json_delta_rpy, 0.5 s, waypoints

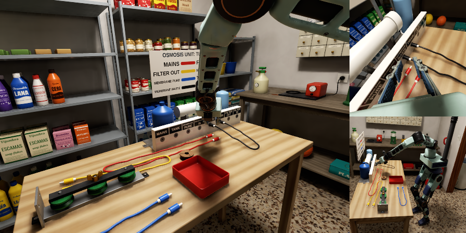R 599 -201 90, 31 -70 -64, -91 -42 2, 37. Camera 182 513 379, 64 -70 -30, -75 -66 -4

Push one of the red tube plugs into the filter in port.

{"arm": {"position": {"x": 9.4, "y": 29.5, "z": -24.1}, "rotation": {"roll": -1.0, "pitch": -0.2, "yaw": -16.7}}}
